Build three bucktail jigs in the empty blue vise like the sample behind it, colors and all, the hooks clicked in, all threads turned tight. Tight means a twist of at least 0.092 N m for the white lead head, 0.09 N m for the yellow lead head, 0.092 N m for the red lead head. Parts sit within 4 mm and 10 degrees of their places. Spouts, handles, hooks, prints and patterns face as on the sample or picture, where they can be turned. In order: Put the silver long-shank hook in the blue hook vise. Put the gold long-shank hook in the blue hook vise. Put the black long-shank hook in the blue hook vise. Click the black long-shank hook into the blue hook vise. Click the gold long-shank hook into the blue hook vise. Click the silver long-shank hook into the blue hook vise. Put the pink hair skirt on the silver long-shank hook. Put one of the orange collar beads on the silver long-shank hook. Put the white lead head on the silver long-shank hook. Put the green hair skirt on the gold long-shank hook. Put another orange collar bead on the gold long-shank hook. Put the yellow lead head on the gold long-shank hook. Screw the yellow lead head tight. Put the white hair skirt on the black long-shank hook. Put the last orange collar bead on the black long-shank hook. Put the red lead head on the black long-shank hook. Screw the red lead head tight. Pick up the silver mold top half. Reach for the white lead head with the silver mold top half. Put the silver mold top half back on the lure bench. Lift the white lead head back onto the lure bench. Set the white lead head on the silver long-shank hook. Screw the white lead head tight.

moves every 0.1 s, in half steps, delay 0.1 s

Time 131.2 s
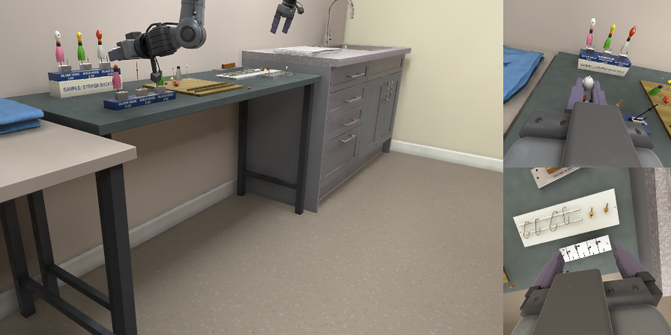C521 R535515776473594521561500579094e598387770 L398530561420525555557500582018e466441542

hold
hold
hold
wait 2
L498500500498500498500
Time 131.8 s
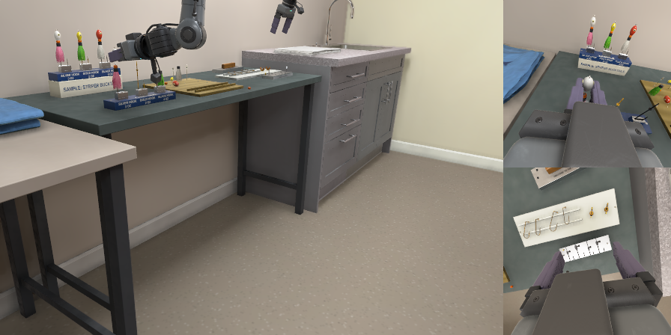C521 R535515776473594521561500579094e599387770 L398530561420525555557500582018e466441542

L498500500497500493500
L500502500493500486500
L502504500488500481500
L500504498485500476500
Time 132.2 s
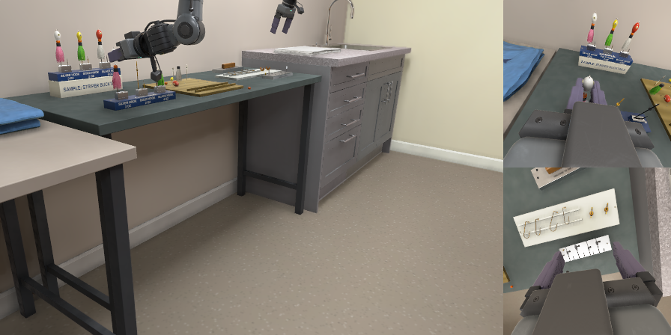C521 R535515776473594521561500579094e599387770 L397530561422531554557499582018e463436538

L502504498484500472500
L502506498484502472500
L502506498485502474500
L504506499488500479500
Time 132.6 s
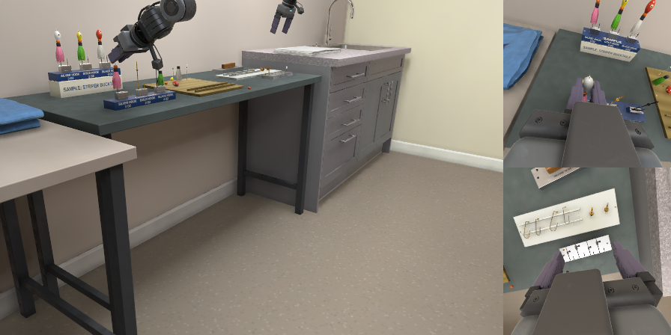C521 R535515776473594521561500579094e599387770 L398531560430552549556498582018e451421531

L504506499491500484500
L502510500
L498510500498500498500
L500508500
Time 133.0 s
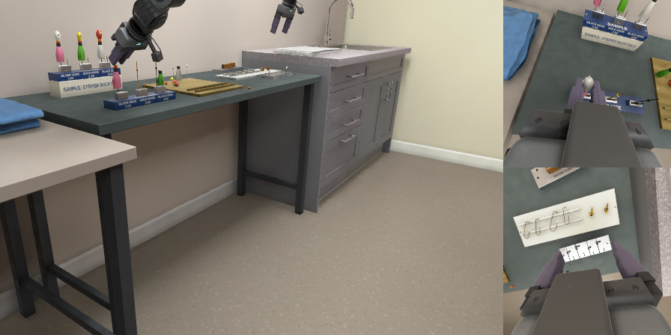C521 R535515776473594521561500579094e599387770 L398533560437563545556497583018e444414531

hold
hold
hold
L496494501
L496486501
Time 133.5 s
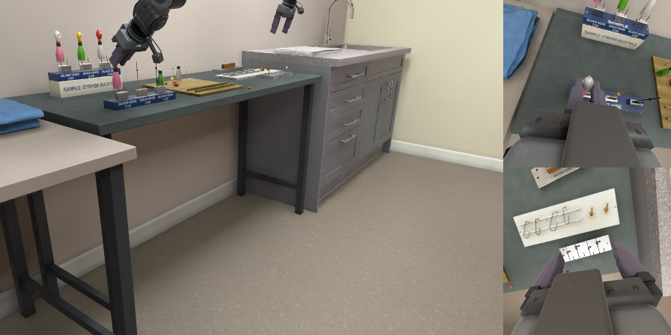C521 R535515776473594521561500579094e599387770 L399534560438564545556497583018e445415531

L496482501
L500484500
L502490500
L500496500
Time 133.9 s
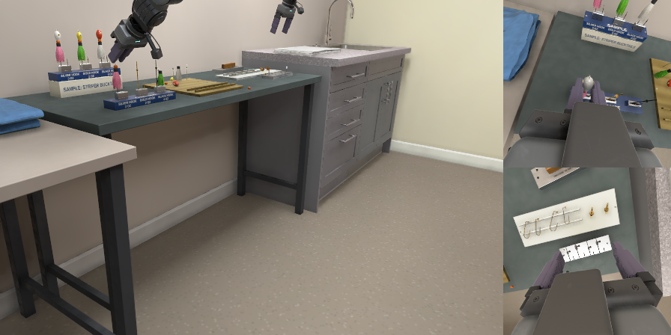C521 R535515776473594521561500579094e599387770 L398531560437564545556497583018e443412530

hold
hold
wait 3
L500508500
L502516498500502498500
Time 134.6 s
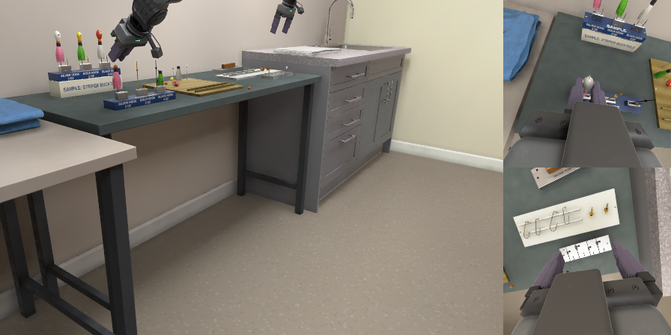C521 R535515776473594521561500579094e599387770 L398530560437564545556497583018e443412530

L502518498
L500514498500500500500
hold
L498502500
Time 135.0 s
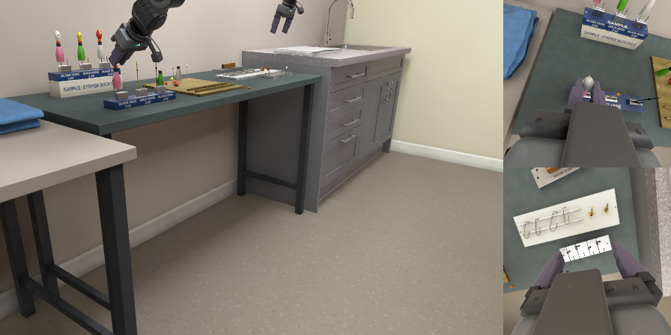C521 R535515776473594521561500579094e599387770 L399534560438564546557496582018e445415531

hold
hold
L498500502500500500515
hold
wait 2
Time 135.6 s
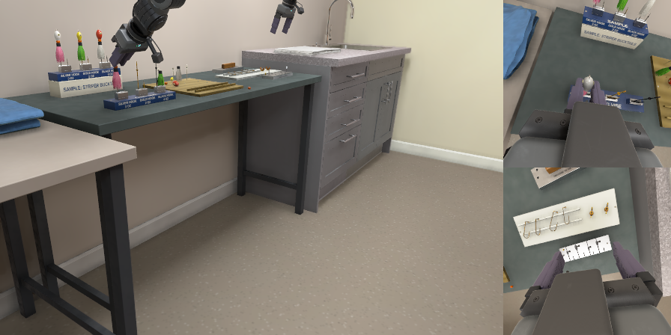C521 R535515776473594521561500579094e599387770 L399534560438564546557496582018e445415531

hold
hold
hold
hold
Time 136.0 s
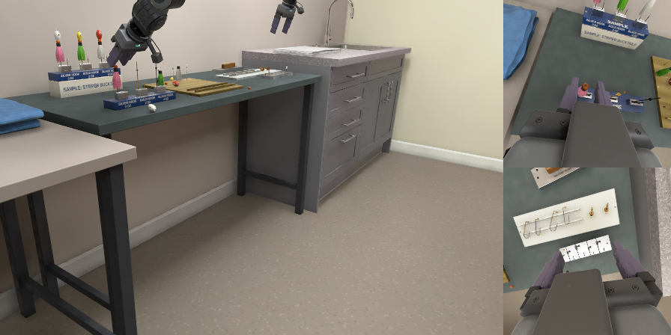C521 R535515776473594521561500579094e599387770 L399534560438564546557496582033e445415531

hold
hold
hold
hold
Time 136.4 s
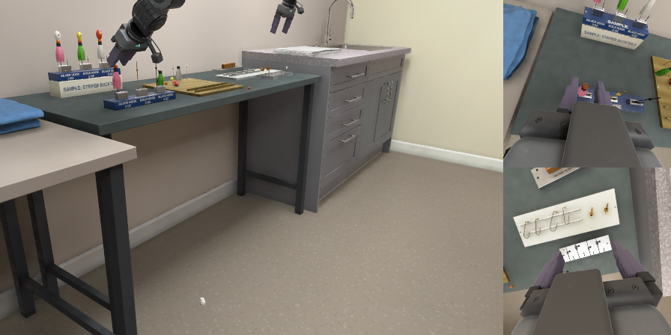C521 R535515776473594521561500579094e599387770 L399534560438564546557496582033e445415531

L500500500497500497500
L500500500494500492500
L498498500489500485500
L498498500484500478500
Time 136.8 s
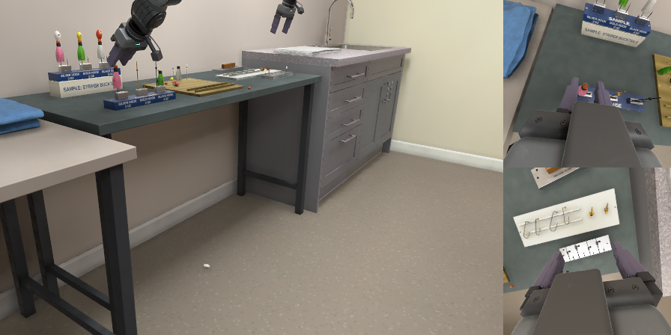C521 R535515776473594521561500579094e599387770 L399534560441568543557497582033e443413531

L498498500481500473500
L500500500478500470500
L500500500478502470500
L498498502478502470500
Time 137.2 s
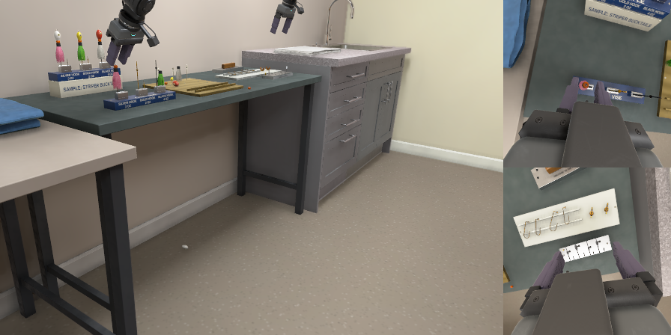C521 R535515776473594521561500579094e599387770 L399534560456584532556498583033e431401533

L498498502478500470500
L498500500478500470500
L500500500478502469500
L500500500478502469500
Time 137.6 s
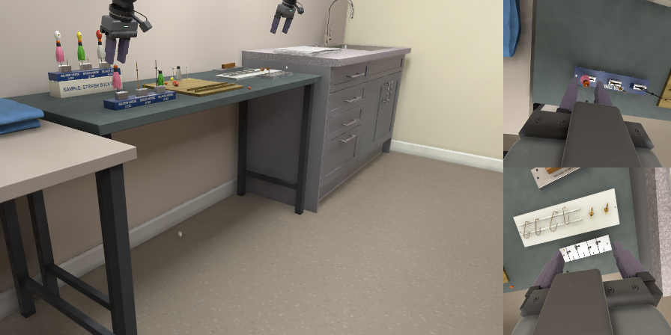C521 R535515776473594521561500579094e599387770 L398533560476596517556499583033e423393537

L498500500477500472500
L500502500481500475500
L500502500486500480500
L500500500490500488500
